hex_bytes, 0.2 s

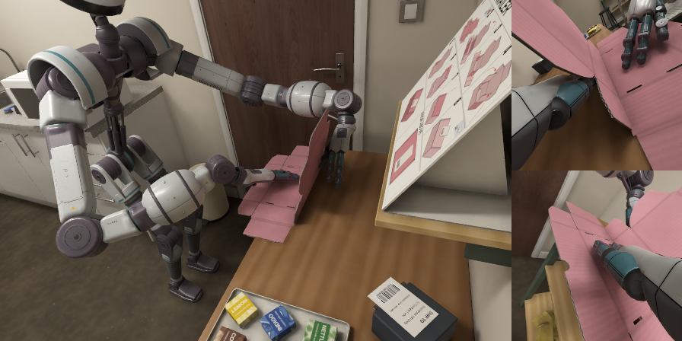R -72 769 898, 18 98 -2, 91 -16 38, 35, tips 72 128 92, 39 176 120, 7 190 124. L 195 741 984, -2 100 -8, 32 9 94, 35, tips 70 -128 92, 37 -177 119, 6 -190 126. Base. Camera 1576, -9 58 81, 99 16 0

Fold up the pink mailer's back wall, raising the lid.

7FD7FF8087E27DE802D548008008007F47FD8028008008008B28307C074C7EB830B387F77F4802800800800800800800800800800
